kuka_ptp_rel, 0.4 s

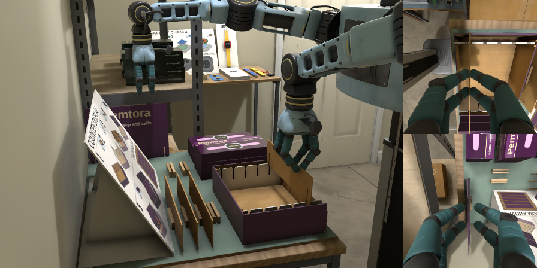R joints 105 28 -117 36 -66 89 96, 628 -344 242, 0 0 -100, 2 100 0, 15, tips 19 -16 131, 19 15 130, -19 15 131, -19 -15 131. L joints 109 40 -116 129 -87 70 85, 341 105 144, 0 0 -100, 100 -2 0, 0, tips 19 6 130, 19 -7 130, -19 -7 130, -19 6 130. Torso joints 736. Base. Camera 750 890 525, -22 -92 -34, -97 24 -2

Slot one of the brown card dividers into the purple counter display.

R: GRIP(14.9)
L: PTP_REL {A1 -5.52, A2 -2.12, A3 -3.81, A4 -2.33, A5 -7.41, A6 -3.88, A7 1.91}
L: GRIP(0.5)
